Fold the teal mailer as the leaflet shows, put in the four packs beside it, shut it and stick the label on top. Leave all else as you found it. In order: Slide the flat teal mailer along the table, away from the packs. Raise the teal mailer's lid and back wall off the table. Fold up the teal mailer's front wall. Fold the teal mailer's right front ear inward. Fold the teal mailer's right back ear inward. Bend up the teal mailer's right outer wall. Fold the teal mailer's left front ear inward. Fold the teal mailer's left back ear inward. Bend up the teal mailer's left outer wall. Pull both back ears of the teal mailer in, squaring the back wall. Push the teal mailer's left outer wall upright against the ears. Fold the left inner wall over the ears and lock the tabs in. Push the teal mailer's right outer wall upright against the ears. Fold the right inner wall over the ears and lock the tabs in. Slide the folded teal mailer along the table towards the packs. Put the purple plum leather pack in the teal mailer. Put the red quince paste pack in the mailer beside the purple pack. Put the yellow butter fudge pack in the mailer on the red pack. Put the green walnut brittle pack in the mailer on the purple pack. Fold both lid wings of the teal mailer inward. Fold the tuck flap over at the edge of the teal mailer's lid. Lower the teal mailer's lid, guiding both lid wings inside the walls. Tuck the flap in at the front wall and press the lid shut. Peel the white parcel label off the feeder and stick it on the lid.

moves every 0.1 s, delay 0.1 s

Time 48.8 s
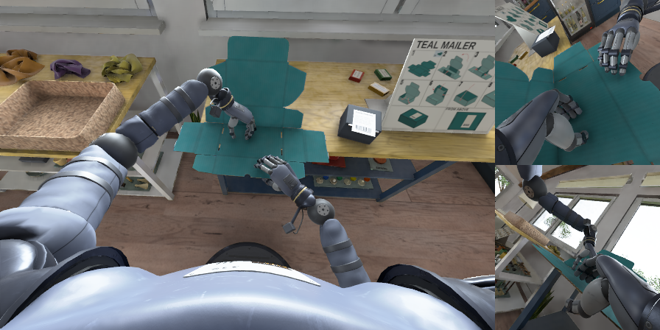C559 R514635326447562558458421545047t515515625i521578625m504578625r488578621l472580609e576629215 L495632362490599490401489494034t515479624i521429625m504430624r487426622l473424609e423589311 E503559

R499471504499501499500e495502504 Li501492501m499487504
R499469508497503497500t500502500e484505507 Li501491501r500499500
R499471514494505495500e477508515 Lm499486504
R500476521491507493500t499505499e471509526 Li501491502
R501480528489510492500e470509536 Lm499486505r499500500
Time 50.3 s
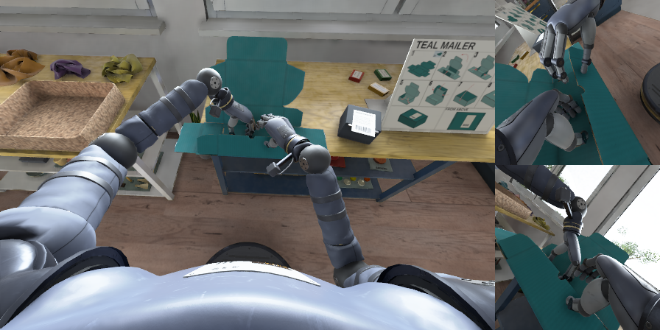C559 R515618350472582550460443571041t515521624i521578625m504578625r488578621l472580609e568632247 L495632362490599491401489493037t515479624i521426626m503428625r487427621l473424609e423588311 E503559

R498497484501496500500t500504500r500495500l500496500e527497494
R498496477502493501500i500496500m500495500r500495500l500496500e535495491 Li501496501
R500497471502488502500t501502500i500496500m500495500r500495500l500496500e540492486 Lm500485505
R502499467502485503500t500499500i500496500m500495500r500495500l500496500e546487483 Li500497501
R509501463501485502500t500498500i500496500m500495500r500495500l500495500e552482479 Lm500484505
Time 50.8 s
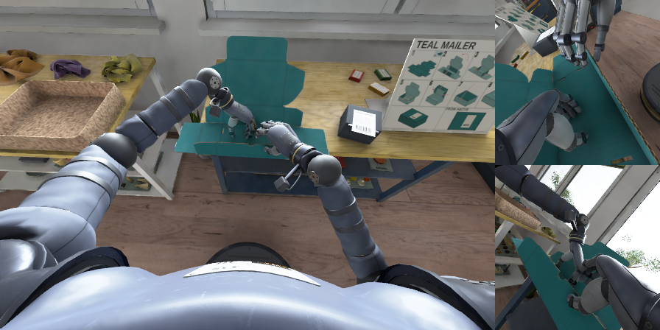C559 R515615336463579549451439562032t515525624i521572625m504571625r488571621l472574609e585629241 L495632362490599491401489493037t515479624i522425626m504428625r487427621l473424609e423588311 E503559

R517503461499487500500i500496500m500495500r500495500l500495500 Li500498500
R522506467496490500500i500496500m500496500r500495500l500495500 Li500498500
R525510476494492500500i500496500m500495500r500495500l500495500
R526513483493493500500i500496500m500495500r500495500l500495500 Li500499500
R525513486493494500500i500496500m500495500r500495500l500494500 Lm500483505
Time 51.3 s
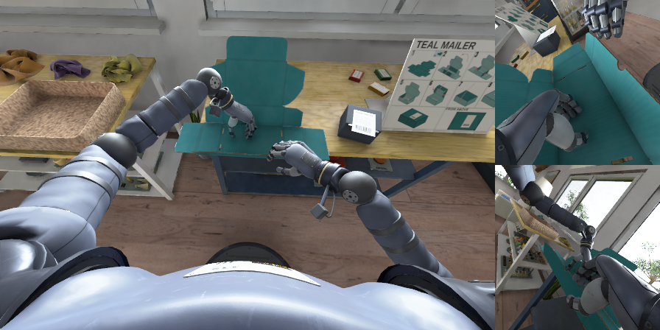C559 R526617319455581537441442556027t515522624i521566625m504564625r488563621l472567609e612614231 L495632362490599491401489493037t515479624i522426626m504428625r487427621l473424609e423588311 E503559

R520511490494495500500i500496500m500495500r500495500l500494500
R514508494496497499500i500496500m500495500r500495500l500494500 Li499500500
R507505498i500496500m500495500r500495500l500494500 Lm500482505
Ri500496500m500495500r500495500l501494500
R500501502499500500500i500496500m500495500r500495500l501494500
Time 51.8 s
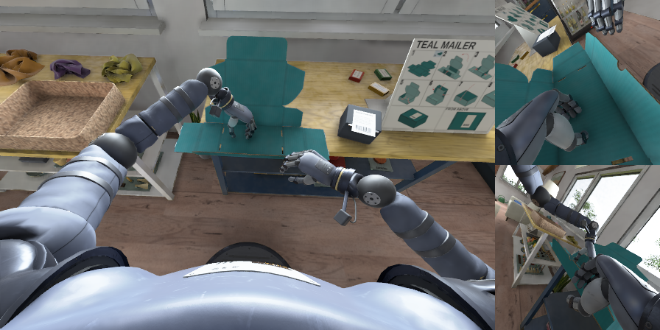C559 R532621315454583530438446557021t515522624i521560625m504557625r488557622l472558609e621604229 L495632362490599491401489493036t515479624i521426625m504428625r487427621l473424609e423588311 E503559

Ri500496500m500495500r500495500 Li500501500m500481505
Ri500495500m500496500l500497500
Ri500495500
Ri500495500
Rt500507499i500498499m500499499 Li500502500
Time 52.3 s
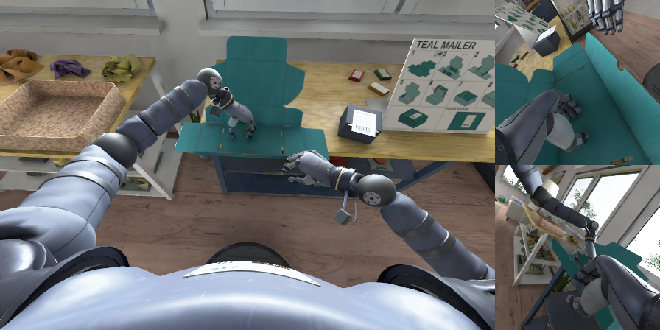C559 R532621315454584529438446557015t515522624i521553625m504551625r488551622l472553610e621604229 L495632362490599491401489493036t515479624i521426625m504428625r487427621l473424609e423588311 E503559

Rt501519496i499494497m500496498
Rt500508500i500498500m500499500 Lm501480505
Rt500505501m500501501
Rt500500502
R504503500498501500500t500504501
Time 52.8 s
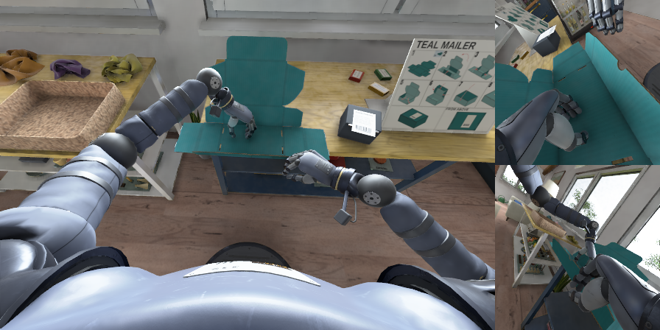C559 R532621315454584529438446557002t515533624i521550625m504550625r488551622l472553610e621604229 L495632362490599491401489493035t515479624i521428625m504428625r487427621l473424609e423588311 E503559

R514505496495503498500t500505500 Lm500480505
R523510495493506496500t500506500 Li500499500
R527517498492510494500t500505500e501495482
R524520504493513493500t500505500 Lm500479505
R518517512495514493500t501508497i499496498m500498499
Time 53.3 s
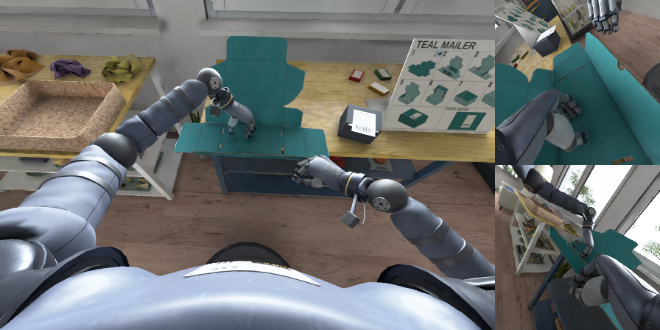C559 R543627313464590525444458571000t515540625i521551626m504550625r488551622l472553610e622602222 L495632362490599491401489493036t515479624i521427625m504428625r487427621l473424609e422588311 E503559

R514510521497513495500t502520491i499489495m500495497
R514501530497510499500t503526487i498485493m501493496
R513494535497506501500t502517493i499490496m500496498
R510491537497504502500t501506498i500495498m500499500 Lm500479505
R504490537498501501500t501499500i501498499m500501500
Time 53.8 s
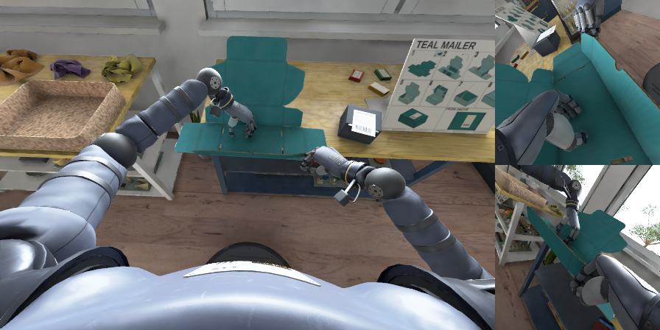C559 R550627328470592525455463581000t514544623i521551626m504549624r488551622l472553610e617609231 L495632362490599491401489493036t515479624i521427625m504428625r487427621l473424609e422588311 E503559

R495488536500498498500
R486487534501496495500m500501500
R478489530499495492500i500498500 Lm499478505
R471492524497494489500m500500501
R465496515497494487500
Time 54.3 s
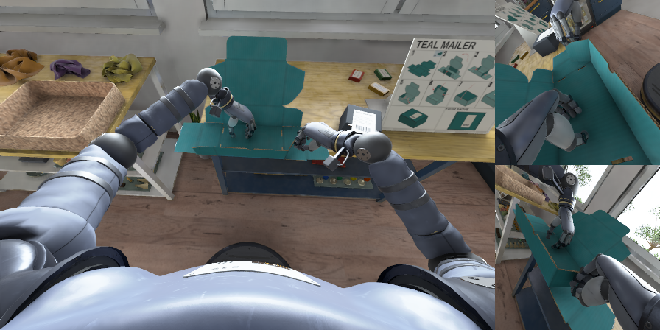C559 R542621344479595522445470578000t515541623i521551626m504550625r488551622l472553610e610611256 L495632362489599491401489493036t515479624i521427625m504428625r487427621l473424609e422588311 E503559

R464499507498494486500i500498499
R469501501500494488500
R481502499501496493500 Lm500478504
R500502500500500500500
R518501502500503507500
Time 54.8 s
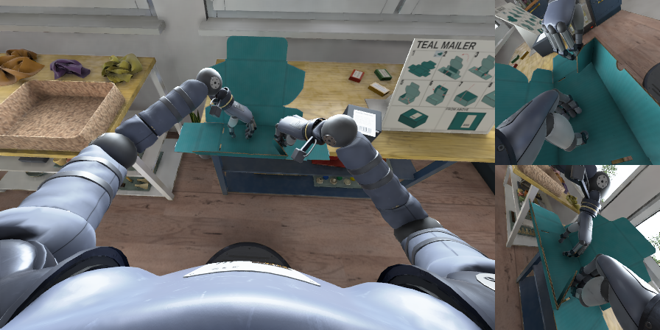C559 R530620344494598520435481574000t515541623i522551625m504549625r488551622l472553610e602612269 L495632362490599491401489493036t515479624i521427625m504428625r487427621l473424609e423588311 E503559

R532503500500505512500e520500467
R540504499500506514500 Li500501500
R542506501500506512500
R540507510499505509500 Lm500479505
R537507528495503506500
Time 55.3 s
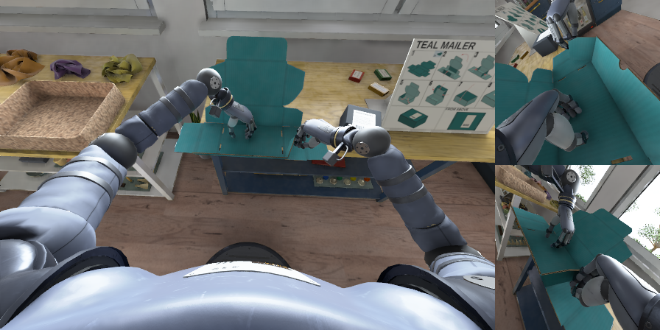C559 R547622344476595522448469579000t515541623i522551625m504549625r488551622l472553610e612610254 L495632362490599491401489493036t515479624i521427625m504428624r487427621l473424609e422588311 E503559

R534507543491502504500
R533506550489501503500
R529507551490502503500 Lm500479505
R521508552491503506500
R512510553492505509500
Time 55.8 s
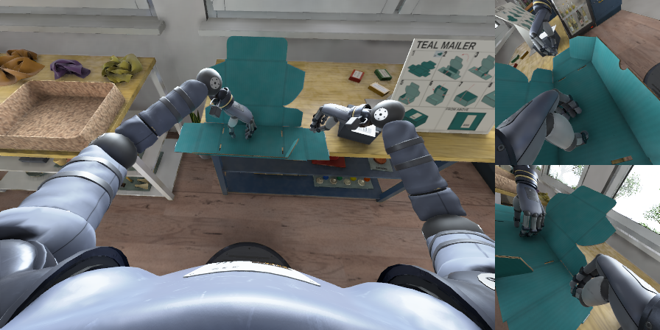C559 R565625369467594506454478586000t515541623i522551625m504549625r488551622l472553610e610604271 L495632362490599491401489493036t515479624i521427625m504428625r487427621l473424609e422588311 E503559

R503512554492507512500 Lm500480505
R492513547492507512500
R478513529490507509500i499497499
R473509509488507507500t501503500
R481502493488506510500
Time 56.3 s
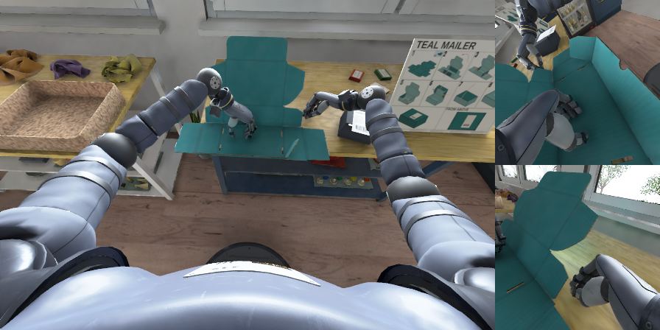C559 R560629387450587496467485593000t515541623i521551625m504549625r488551622l472553610e597600288 L495632362490599491401489493036t515479624i521428625m504428624r487427621l473424609e423588311 E503559

R490496484490506513500
R495492479492507514500
R492491478496505512500
R486489477504503507500t501502499i500497499
R481489479511502501500 Li501500500
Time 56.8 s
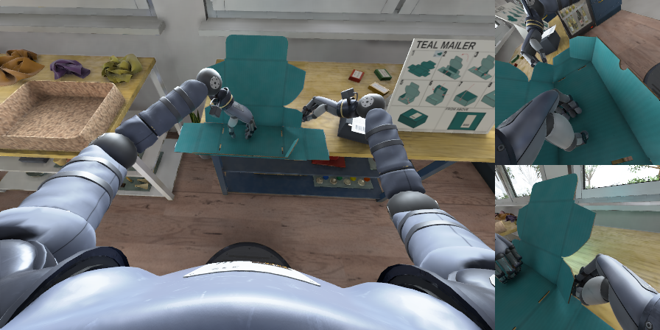C559 R552624375432573494480489597000t514542624i521551626m504550625r488551622l472553610e599608278 L495632362490599491401489493036t515479624i521428625m504428624r487427621l473424609e422588311 E503559

R478491484514503496500t501505498i499495498m500499499
R477492490514505492500t502517493i499489495m500496497
R476494494513506489500t504528486i498483492m501493496
R476495497511506487500t505530484i498482491m501492495
R476498502509505485500t505528485m501492496 Li499499500
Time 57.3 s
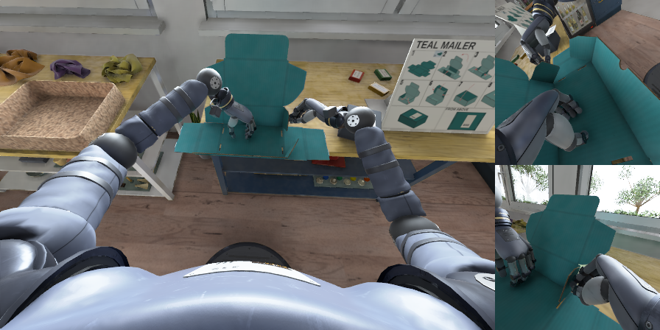C559 R542620370443581517484469594000t514545622i522550625m505549625r488551622l472553610e600613269 L495632362490599491401489493036t515479624i522428625m504428624r487427621l473424609e423588311 E503559

R477499506507505483500m500492496 Lm500480505
R479501508505507483500t504524487i497484492m499493496
R483502508503508485500t503516492i498488495m499495498
R488503507502507489500t501507496i499493498m499498499
R495503505501505494500t501498500i499498500m500500501
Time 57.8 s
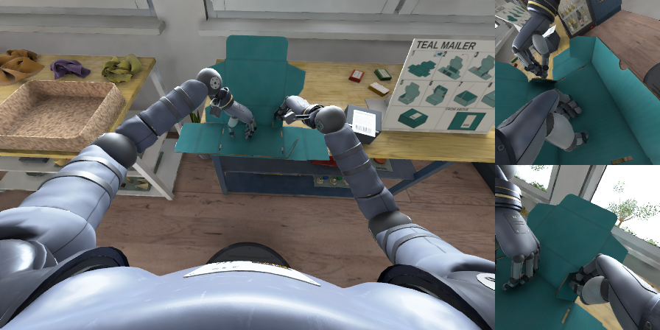C559 R531619373473591532486464592000t514547622i523551626m503549625r488551622l472553610e588617274 L495632362490599491401489493036t515479624i521428625m504428624r487427621l473424609e423588311 E503559

R502502502499501501500t500496500i499499500m500501500
R509502499497496507500
R516502497496493513500m500501500
R521503497495492516500
R523504499494492516500
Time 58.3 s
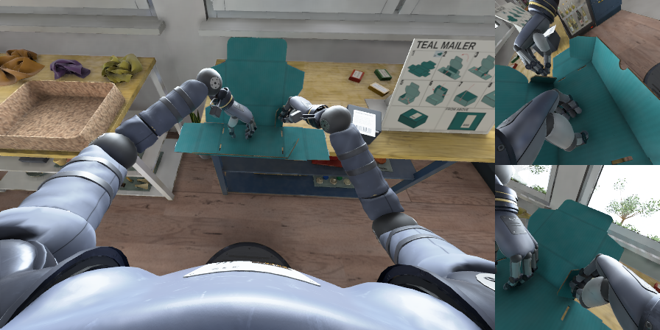C559 R535619371460588526485466593000t514541622i522550626m503550625r488551622l472553610e592616272 L495632362490599491401489493036t515479624i521428625m504428624r487427621l473424609e423588311 E503559

R525505501492493516500m500499500 Li500500501
R529507505490493515500
R528508507489494513500
R522507507491495510500m501499500 Lm500481505
R513505504494497507500t501502500
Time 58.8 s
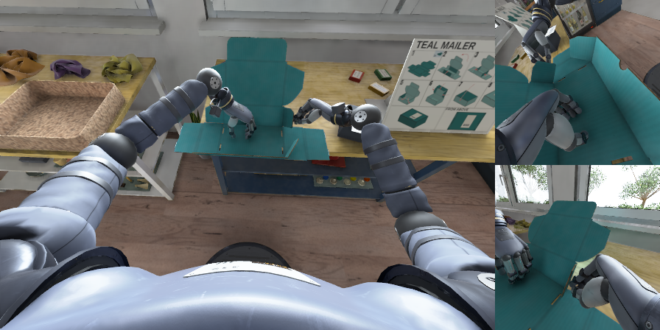C559 R548621372436577507482476595000t514541622i522550626m503550625r488551622l472553610e602611270 L495632362490599491401489493036t515479624i521428626m504428625r487427621l473424609e422588311 E503559

R506503503 Li500499500
Ri499499499
Rm500499499
Ri499498499
hold
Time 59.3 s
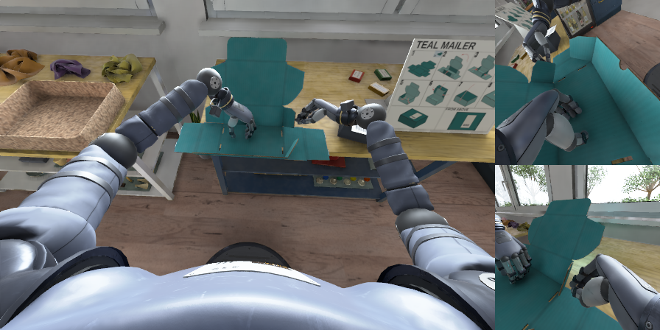C559 R550622372433574503481479596000t514542623i522551625m504550625r488551622l472553610e603610272 L495632362490599491401489493036t515479624i521428626m504428625r487427621l473424609e423588311 E503559

Li500499500
R500503503t501502500
Li500499499
hold
Lm500480505
hold
Li500501501
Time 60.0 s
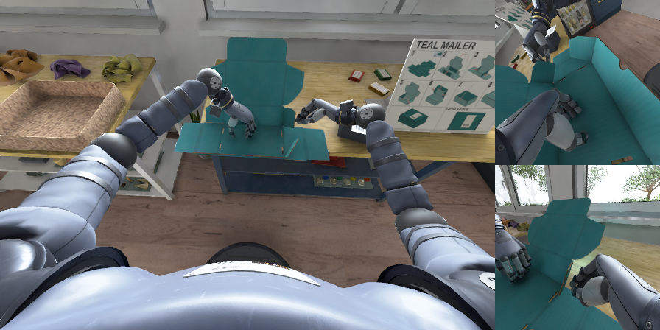C559 R550622372433574503481479596000t514542623i522551625m504550625r488551622l472553610e602610272 L495632362490599491401489493036t515479624i521427625m504428625r487427621l473424609e423588311 E503559

R503502497501500500500t501499500i500501500m500503500r500503501l499503500
R507502489504499500500t501486502i501515503m499515502r499513502l499512502
R513503477509499501500t501472502i502529502m499532503r499530501l499526502
R519503463515499501500t501469501i499530501m500532500r500532499l500529500
R523504454518499501500i498518498r501522498 L498516497
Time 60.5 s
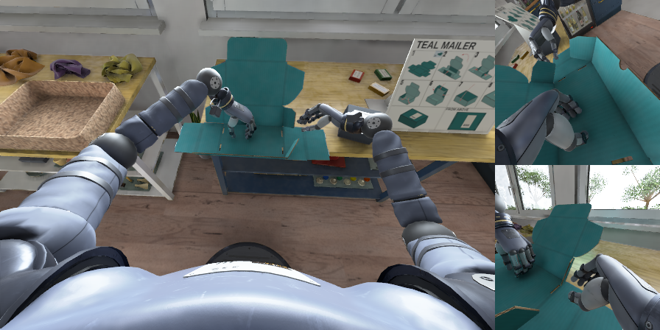C559 R555623362433573513480466592042t515519625i523575628m503577628r487576623l471576612e607613258 L495632362490599491401489493036t515479624i521427626m504428625r487427621l473424609e423588311 E503559

R524504452519499501500t500489499i498511497r501510498l502511498e505513434 L498516496
R518507453519499500500l501506499e492515436 L498516494
R508512455519500500500i500504499r500501500e479517440 L498516493
R498516458519501499500 L498516491
R490520460519502499500l500501499 L498516489i501500499
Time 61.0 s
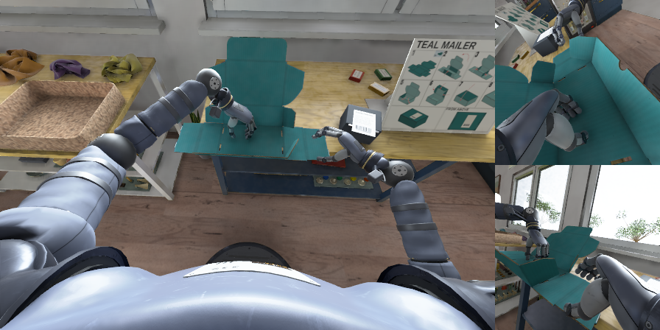C559 R563626340433565535480438576062t515508624i521585625m504586626r488586621l472588609e604619231 L495632361490599491401489493036t515479624i521428626m503427625r487427621l473424609e422589311 E503559

R486522461519502499500l500502499 L497516490
R485523463519501499500 L497516492
R486527470519500499500l499502499 L497516493m502483505
R487533480519499499500l499502499e461507490 Li499500501m503484505
R487536489519499500500e479506502
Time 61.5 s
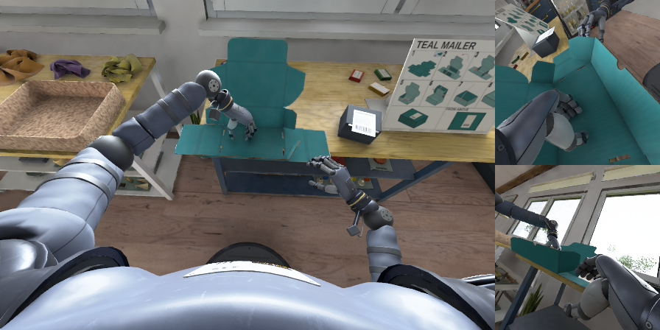C559 R555639321436548560479414547063t515508624i521586625m504586626r488586622l473586610e574628208 L495632359490599492401489493038t515479624i521428625m503424625r487427621l473424609e420589310 E503559

R489538495519498500500l500502499e489507513 Lm503486505
R490535502516499500500l499504499e489509521
R491527512512502499500e487508525 Lm503486505
R491518522506504499500 Lm503487505
R493512529502506499500l500503499
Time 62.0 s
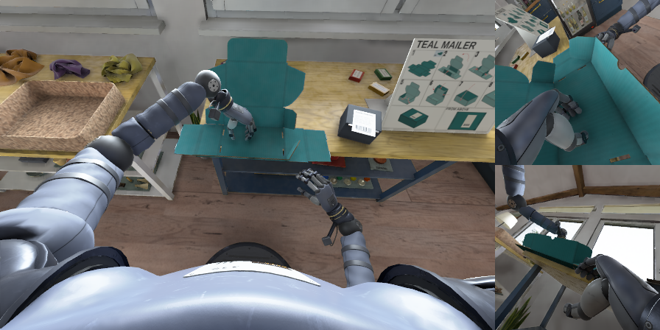C559 R550653323437531571480405524063t515508624i521586625m504586626r488586622l472588610e568631215 L495632359490599492401490492037t515479624i521428626m504425626r487427621l473424609e420589310 E503559

R494506530500506500500 L498517494
R496501528499506500500 Lm503488504
R498492521
R501480511e505500498 Lm503488504
R501472504500499499500e517498490
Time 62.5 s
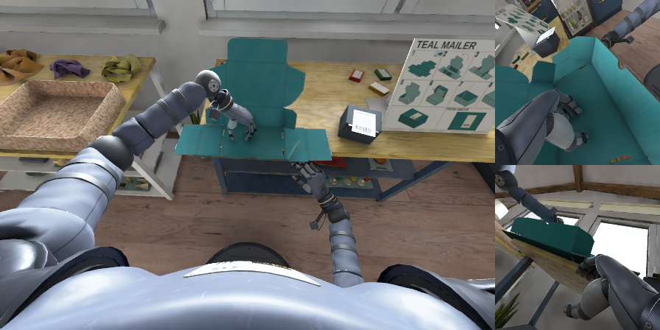C559 R548653336443531576481405525063t515508624i521586625m504585626r488586622l473590609e563633226 L495632359490599492401490492037t515479624i521428626m504426625r487427621l473424609e420589310 E503559

R497470502499498499500e520497489 Lm502489505
R495469502497495498500e523496493
R494470503494491495500m500502499e529494500
R493471505492488493500e535493507
R489473507491487491500
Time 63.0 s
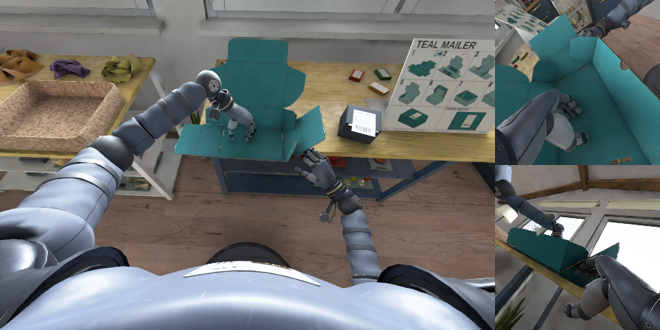C559 R546635337437541566471409529060t515508624i520580625m504586625r488586622l473590609e578630223 L495632359490599491401489493036t515479624i521428626m505428625r487427621l473424609e420589310 E503559

R484478510491486490500i501507500 Lm501487505
R480484513491486490500i501508500m500499500
R480491514492488491500i501509500 Lm500486505
R483496512494492493500i502511500
R490501507497496496500i502512500 Lm500484505
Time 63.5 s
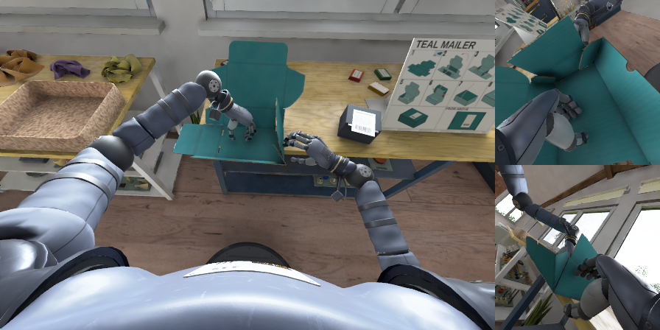C559 R538628341433559545451419533060t515508624i520580625m504586625r488586622l473590609e594625236 L495632359490599491401489493035t515479624i521428626m505430625r487427621l473424609e420589310 E503559

R498503501500500500500i502512500
R506506496503505504500i502510500 Li501499500m500483505
R514509491506509508500
R518514487507512509500 Lm500483504
R518520485508514510500i501499501 Lm500483504
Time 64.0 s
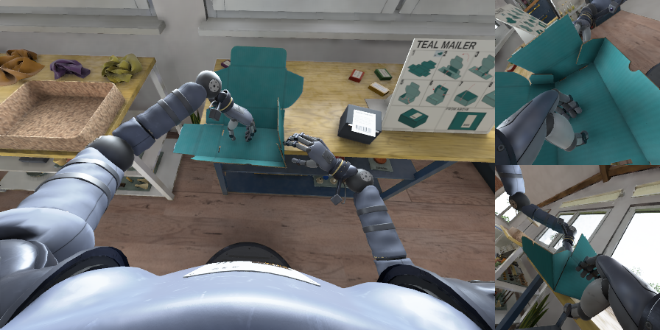C559 R542630338434551555461414532066t515508624i522593625m504585625r488586622l473590609e589627229 L495632359490599491401489493036t515479624i521427626m504429625r487427621l473424609e420589310 E503559

R515519481507512508500i500497501 Lm500483504
R512513475504509504500i500496501e478501466 Li499501500m500483505
R509503472500503500500i499496500e500493468 Lm500482505
R506492473495497495500i499496500
R504488478492494493500
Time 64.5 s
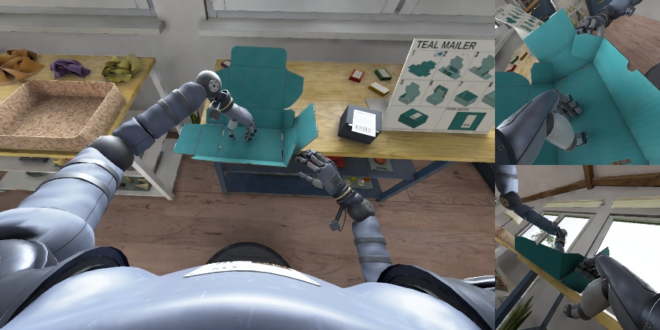C559 R548633327438543565469410531064t515508624i522589626m504585625r488586622l473590609e580628215 L495632359490599491401489493036t515479624i521427626m504428625r487427621l473424609e420589310 E503559

R502490485493495494500i500498500
R501494492496497497500
hold
Li500501499m500481505
hold
